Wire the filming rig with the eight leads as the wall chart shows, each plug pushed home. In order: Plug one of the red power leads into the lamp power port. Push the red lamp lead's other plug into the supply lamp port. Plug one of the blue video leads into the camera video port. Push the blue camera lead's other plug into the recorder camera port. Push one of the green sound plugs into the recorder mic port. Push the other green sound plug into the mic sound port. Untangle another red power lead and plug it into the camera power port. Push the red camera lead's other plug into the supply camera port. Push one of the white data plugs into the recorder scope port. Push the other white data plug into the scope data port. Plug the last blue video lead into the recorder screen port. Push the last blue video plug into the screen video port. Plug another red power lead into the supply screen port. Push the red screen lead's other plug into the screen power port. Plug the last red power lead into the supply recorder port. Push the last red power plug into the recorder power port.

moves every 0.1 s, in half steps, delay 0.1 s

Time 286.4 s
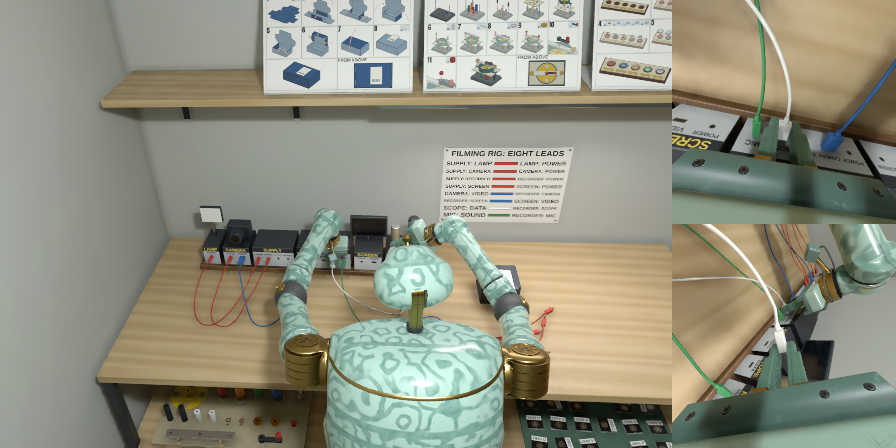C535 R529773619418548532456412520010e605774542 L480803632502598521401499512016e455768556

hold
L502498508
hold
hold
hold
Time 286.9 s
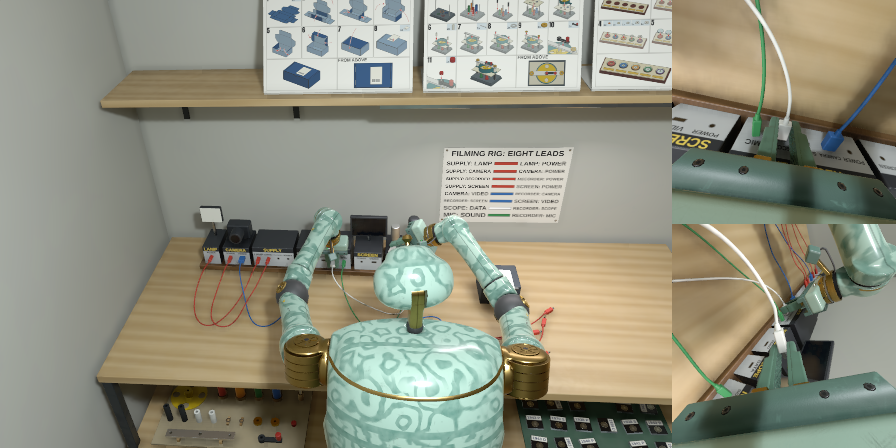C535 R529773619418548532456412520010e605774542 L480803633501598520401499512016e455767556

L502498508
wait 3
L501498511
hold
hold
L502498508
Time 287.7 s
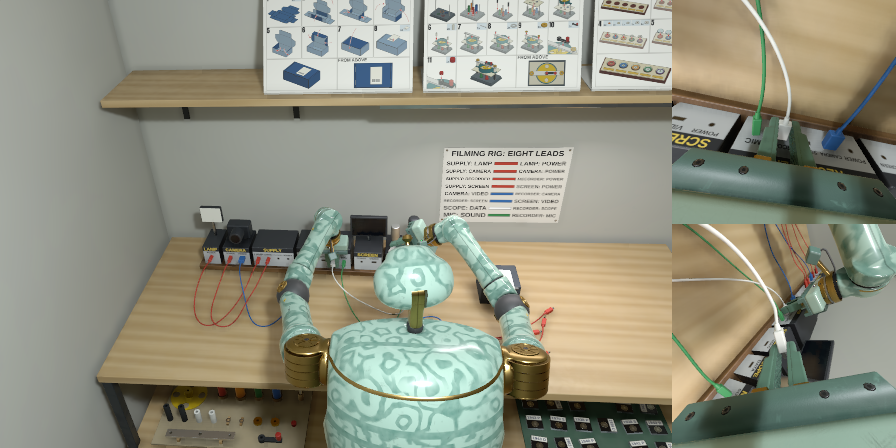C535 R530773619418548532456412520010e605774542 L480803633501598520401499512016e456767557

R500500500
L503498505
L502498508
hold
hold
